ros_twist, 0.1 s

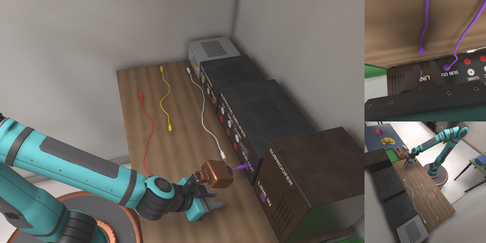R 537 20 836, 75 28 -60, -35 94 0, 24. Camera 435 -369 1580, 1 69 -72, 100 -2 0

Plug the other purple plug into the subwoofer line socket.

twist: {linear: {x: 0.021, y: 0.005, z: -0.075}, angular: {x: 0.00, y: 0.00, z: 0.00}}
gripper: {position: 0.024}
